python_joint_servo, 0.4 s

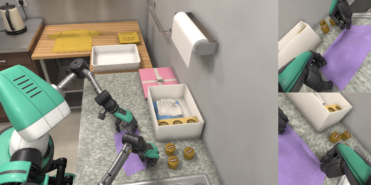R joints 134 44 -96 98 94 -72 37, 604 -109 24, -18 1 -98, 93 33 -16, 0, tips 15 39 123, 20 52 126, 4 51 125, -13 47 122, -28 49 109. L joints 137 51 -96 123 79 -70 62, 535 75 15, 0 -6 -100, -96 26 -1, 52, tips 15 -12 125, 21 -79 125, 4 -79 125, -12 -79 122, -27 -82 109. Torso joints 74. Base. Camera 498 -669 890, 11 76 -64, 99 -13 0
right.servo_j([2.343, 0.772, -1.677, 1.706, 1.636, -1.264, 0.652])
right.gripper.move(0.000)
right.move_thumb(0.015, 0.039, 0.123)
right.move_index(0.020, 0.052, 0.126)
right.move_middle(0.004, 0.051, 0.125)
right.move_ring(-0.013, 0.047, 0.122)
right.move_little(-0.028, 0.049, 0.109)
left.servo_j([2.386, 0.888, -1.680, 2.141, 1.373, -1.221, 1.084])
left.gripper.move(0.052)
left.move_thumb(0.015, -0.012, 0.125)
left.move_index(0.021, -0.079, 0.125)
left.move_middle(0.004, -0.079, 0.125)
left.move_ring(-0.012, -0.079, 0.122)
left.move_little(-0.027, -0.082, 0.109)
torso.move(0.074)
base.move(0.000, 0.000, 0.000)

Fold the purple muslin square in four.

right.servo_j([2.342, 0.770, -1.677, 1.703, 1.636, -1.264, 0.650])
right.move_thumb(0.016, 0.046, 0.121)
right.move_index(0.020, 0.046, 0.123)
right.move_middle(0.004, 0.050, 0.124)
right.move_ring(-0.013, 0.048, 0.122)
left.servo_j([2.384, 0.868, -1.685, 2.122, 1.368, -1.244, 1.125])
left.gripper.move(0.081)
left.move_thumb(0.016, 0.002, 0.124)
left.move_index(0.021, -0.091, 0.125)
left.move_middle(0.003, -0.098, 0.124)
left.move_ring(-0.012, -0.092, 0.122)
left.move_little(-0.027, -0.090, 0.108)
